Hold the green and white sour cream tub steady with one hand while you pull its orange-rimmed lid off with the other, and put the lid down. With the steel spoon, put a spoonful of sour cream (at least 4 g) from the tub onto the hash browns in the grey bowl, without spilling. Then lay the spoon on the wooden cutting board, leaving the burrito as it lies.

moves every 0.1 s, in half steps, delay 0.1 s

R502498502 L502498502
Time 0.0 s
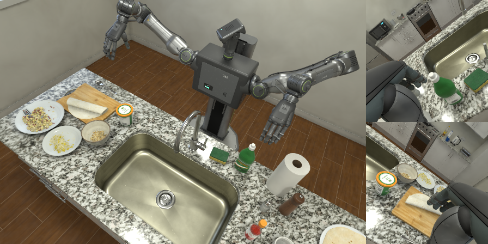C550 R422697542500600500446500416114t518487647i525624648m505625649r485625645l467623622e442684639 L616707420500600500555500584114t518513647i525376648m505376649r485375645l467377622e706653485

R502496502e500496500 L502496502
R502488504e496494498 L502488502e498488500
R502476502e494486497 L502478502e500478498
R502464502e498468498 L502464502e498464500
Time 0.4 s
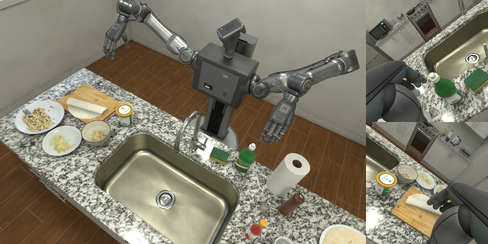C550 R422696542500600500446500416114t518487647i525624648m505625649r485625645l467623622e442683640 L616706420500600500555500584114t518513647i525376648m505376649r485375645l467377622e705652485

R502450502e509442505 L502450502e498452500
R504440504e527414511 L504440502e496442504
R502432504e544392514 L504432502e493436509
R504436502e531408509 L504438502e495440507
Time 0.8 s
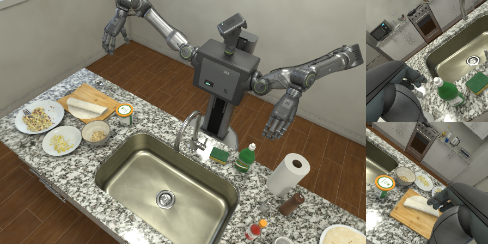C550 R422688543500600500446500416114t518487647i525624648m505625649r485625645l467623622e444674640 L616698420500600500555500584114t518513647i525376648m505376649r485375645l467377622e705645485

R502440502e514430503 L502442502e496442502
R502444500e502444500 L502448500e498446500
R500446500e502444500 L500446500e498444500
R500444502e504442500 L502444502e498444500
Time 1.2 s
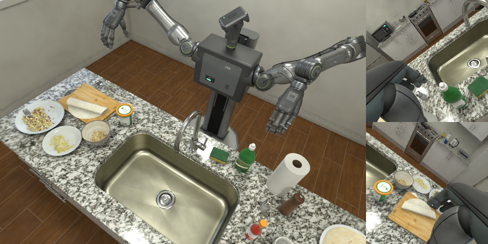C550 R422678542500600500446500416114t518487647i525624648m505625649r485625645l467623622e448660641 L616688420500600500555500584114t518513647i525376648m505376649r485375645l467377622e705635486

R502446504e498450498 L502446502e500446500
R504444504e500448500 L504446502e498446500
R504448502e496454498 L502450502e500448498
R502448502e498448498 L502448502e500446498
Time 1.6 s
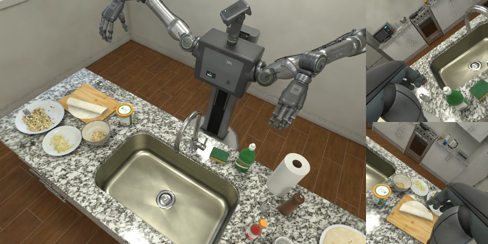C550 R422668543500600500446500416114t518487647i525624648m505625649r485625645l467623622e448651641 L616679420500600500555500584114t518513647i525376648m505376649r485375645l467377622e705626486

R502444502e504442500 L502446502e498444500
R502444502e504442500 L502444502e498444500
R502444502e504442500 L504444502e498444500
R502446502e500446500 L504446502e498444500
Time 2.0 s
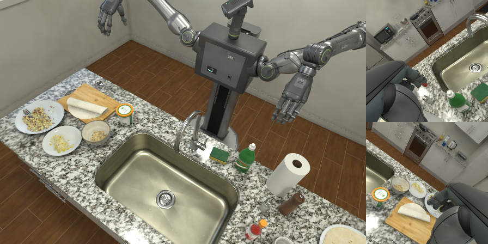C550 R422659542500600500446500416114t518487647i525624648m505625649r485625645l467623622e448642641 L616670420500600500555500584114t518513647i525376648m505376649r485375645l467377622e705617486

R502446502e500446500 L502446502e498444500
R502446502e498448500 L502446502e498444500
R502448504e492456499 L502448502e500446498
R502454504e473480493 L502454502e501452494
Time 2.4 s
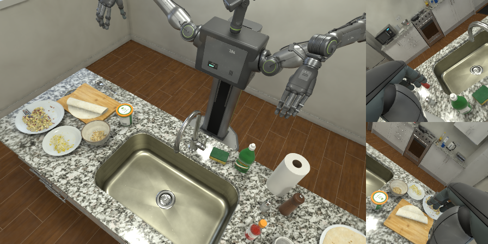C550 R422650542500600500446500416114t518487647i525624648m505625649r485625645l467623622e447633641 L616660420500600500555500584114t518513647i525376648m505376649r485375645l467377622e705608486

R502464504e458506484 L502466502e503460492
Re469510487 L502480502
R502492502e485504493
Re498498500
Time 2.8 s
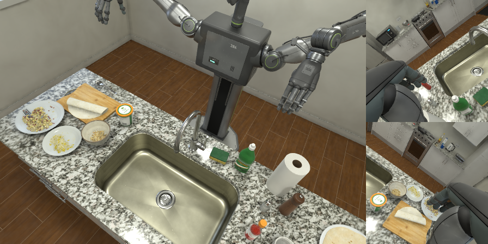C550 R422645542500600500446500416114t518487647i525624648m505625649r485625645l467623622e442631640 L616655420500600500555500584114t518513647i525376648m505376649r485375645l467377622e706601485

hold
hold
hold
hold
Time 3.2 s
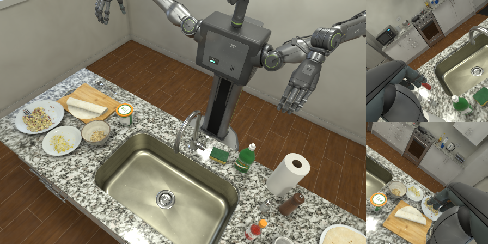C550 R422645542500600500446500416114t518487647i525624648m505625649r485625645l467623622e442631639 L616655420500600500555500584114t518513647i525376648m505376649r485375645l467377622e706601485

hold
R502500502
R502506498500498498500
R501516492499494494500
R500528484497492492500e477526486
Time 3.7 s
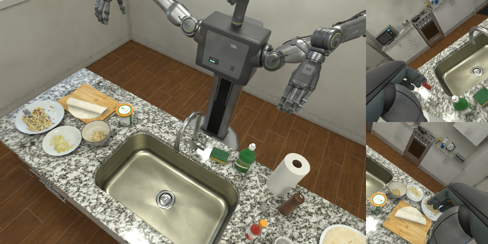C550 R422645542500600500446500416114t518487647i525624648m505625649r485625645l467623622e442631640 L616655420500600500555500584114t518513647i525376648m505376649r485375645l467377622e706600485

R500538476497490488500e468542481
R497550470497486486500e464550477
R497560466496484482500e466554477
R500570464494482478500e461560476
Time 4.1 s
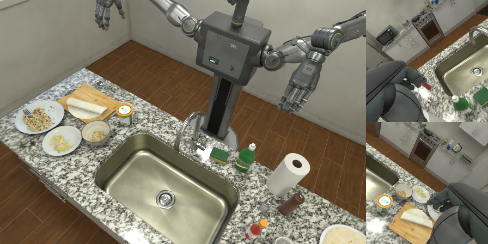C550 R422651538507600499451502413114t518487647i525624648m505625649r485625645l467623622e438636637 L616655420500600500555500584114t518513647i525376648m505376649r485375645l467377622e706600485

R502576460492482477500e461570474
R504582457492482475500
R506590455489482473500
R508596455487482471500
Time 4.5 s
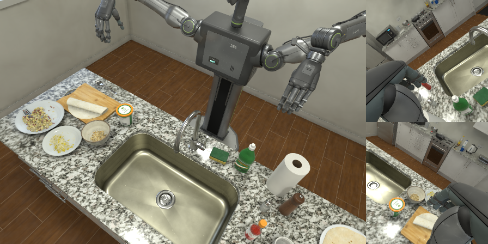C550 R422664531520598497461505408114t518487647i525624648m505625649r485625645l467623622e432647633 L616655420500600500555500584114t518513647i525376648m505376649r485375645l467377622e706601485

R512600457487484469500
R516600460485484469500
R518600462483486468500
R519600466483490468500
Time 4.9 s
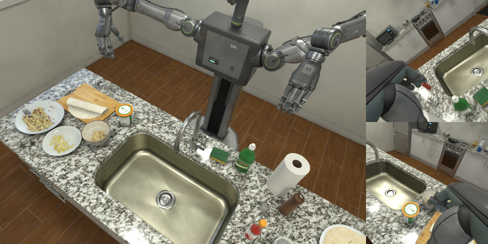C550 R424681523538592493472504404114t518487647i525624648m505625649r485625645l467623622e426664628 L616655420500600500555500584114t518513647i525376648m505376649r485375645l467377622e706601485

R521600468483492468500 L504498502
R523596472483494470500
R524592474483496470500
R524586478483498471500
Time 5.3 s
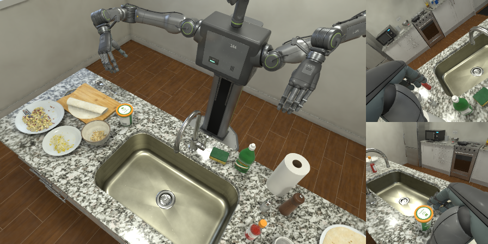C550 R428698516556582487478499402114t518487647i525624648m505625649r485625645l467623622e425683626 L616655420500600500555500584114t518513647i525376648m505376649r485375645l467377622e706601485

R522580482483500473500
R523572486484500475500
R521566488486502477500
R519558490488502479500
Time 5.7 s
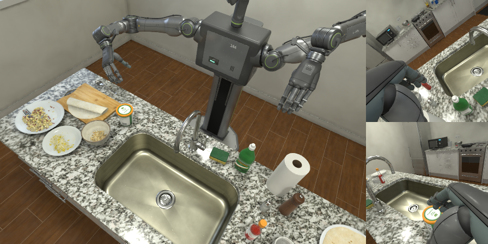C550 R432712512569570480479493403114t518487647i525624648m505625649r485625645l467623622e427700625 L616655420500600500555500584114t518513647i525376648m505376649r485375645l467377622e706601485

R517550492490504483500
R516540494493504487500
R512530497493504491500
R510520499495502492500
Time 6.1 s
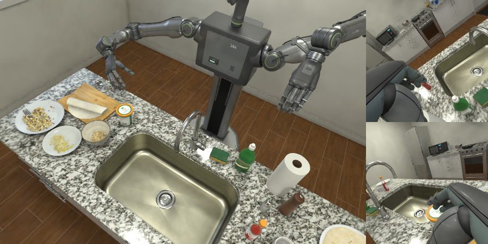C550 R435721510576560475476489403114t518487647i525624648m505625649r485625645l467623622e431712626 L616655420500600500555500584114t518513647i525376648m505376649r485375645l467377622e706601485

R506512499
hold
R502500502
hold
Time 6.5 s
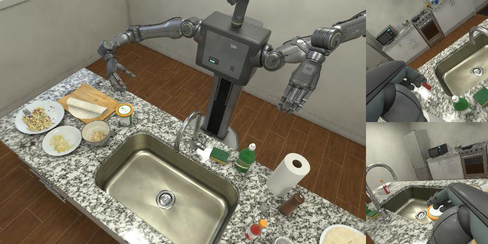C550 R436724510578557473475488404114t518487647i525624648m505625649r485625645l467623622e432715626 L616655420500600500555500584114t518513647i525376648m505376649r485375645l467377622e706601485

hold
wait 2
R504496502
hold
R504496504
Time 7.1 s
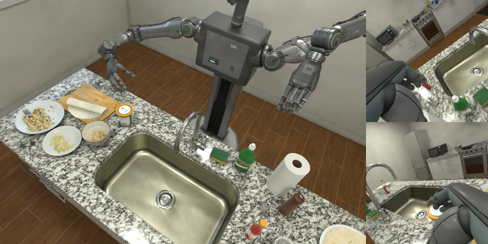C550 R436724510577557473475488404114t518487647i525624648m505625649r485625645l467623622e432715626 L616655420500600500555500584114t518513647i525376648m505376649r485375645l467377622e706601485

hold
hold
hold
R489500491502510500500t500501500i500499500m500499500r500499500l500499500
R474506480504520498500t500504501i500496501m500495500r500496500l500497502
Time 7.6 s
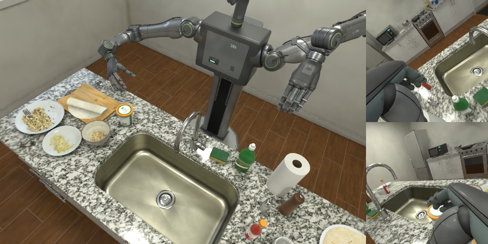C550 R436724510577557473475488404114t518487647i525624648m505625649r485625645l467623622e432715626 L616655420500600500555500584114t518513647i525376648m505376649r485375645l467377622e706601485

R460512466508532497500t500505501i500494501r500495500
R453520452508540497500t500505501m500495500r500495500
R453534434508546497500t500507501m500499500l500498501
R458548420508546497500t500515502i500494501m500497500l500498501
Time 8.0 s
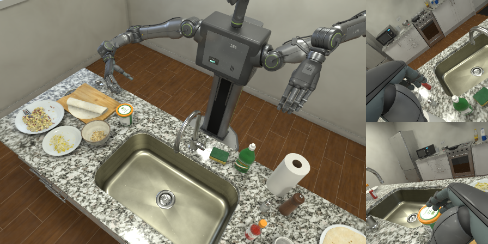C550 R430726505573557463460492409109t518493648i525618650m505620649r485620645l467620624e433717625 L616655420500600500555500584114t518513647i525376648m505376649r485375645l467377622e706601485

R472568414508542497500t500501500i499500500m500499500l501500500
R482580417506536497500t500495499i500501499l500499500
R491580431506528497500i500503499
R497564448504520498500
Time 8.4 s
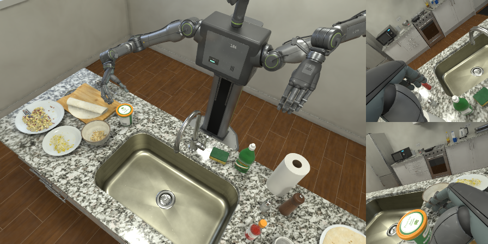C550 R424736490564557449439498421102t518498649i524616650m505618649r485619645l467619625e436731615 L616655420500600500555500584114t518513647i525376648m505376649r485375645l467377622e706600485

R501540470502512498500
hold
R502504498
hold
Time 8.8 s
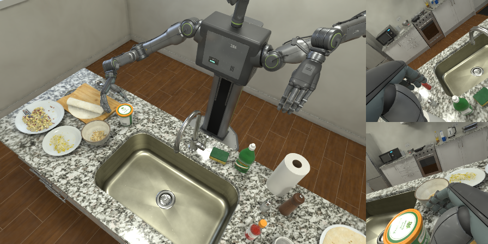C550 R423745483561557444432500426106t518494648i525618649m505618649r485619645l467618625e441740608 L616655420500600500555500584114t518513647i525376648m505376649r485375645l467377622e706601485

hold
hold
R511510491t500501500i500499500m500499500r500499500l500500501
R522522482
R532532475r500499500
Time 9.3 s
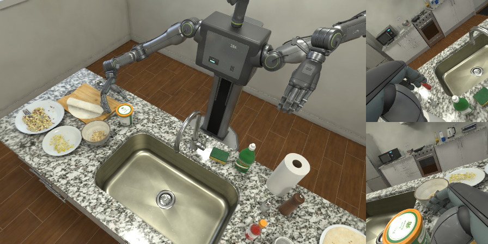C550 R423746483560557444432500427106t518494648i525617649m505618649r485619645l466618625e441741608 L616655420500600500555500584114t518513647i525376648m505376649r485375645l467377622e706601485

R536534474
R536534474
R536534474
R534534475
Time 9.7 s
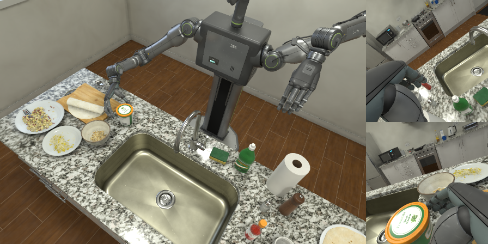C550 R428752478560557444432500427104t518495648i525617649m505617649r485618645l467618625e446748603 L616655420500600500555500584114t518513647i525376648m505376649r485375645l467377622e706601485

R530530477
R521520484
hold
hold
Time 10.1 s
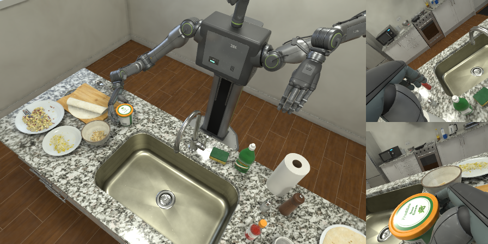C550 R433757474560557444432500426104t518495648i525617649m505617649r485618645l467618625e451754598 L616655420500600500555500584114t518513647i525376648m505376649r485375645l467377622e706601485

hold
hold
Rt500503500i500496500m500496500r500496500
Rt500504500i500495500m500495500r500495500l500499501
Rt500504500i500495500m500495500r500495500
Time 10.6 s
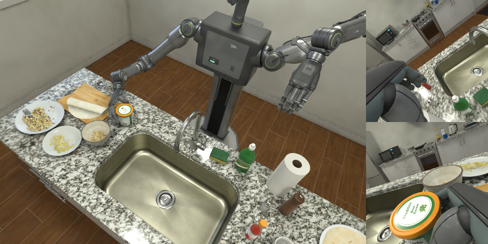C550 R434758474560557444432500427102t518496648i525615649m505616649r485617645l467618625e452754598 L616655420500600500555500584114t518513647i525376648m505376649r485375645l467377622e706601485

Rt500504500i500495500m500495500r500495500l501497501
Rt500504500i500495500m500495500r500495500l500496502
Rt500504500i500495500m500495500r500495500l500495502
Rt500504500i500495500m500495500r500495500l500495502
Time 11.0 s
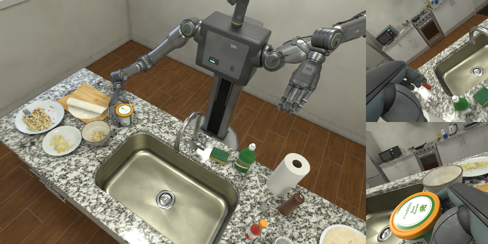C550 R434758474560557444432500426090t518502648i525608649m505609649r485610645l468612628e452754598 L616655420500600500555500584114t518513647i525376648m505376649r485375645l467377622e706601485

Rt500504500i500495500m500495500r500495500
Rt500504500i500495500m500495500r500495500l500496501
Rt500504500i501500500m500495500r500495500l500495500
Rt500504500i500501500m500495500r500495500l500496500
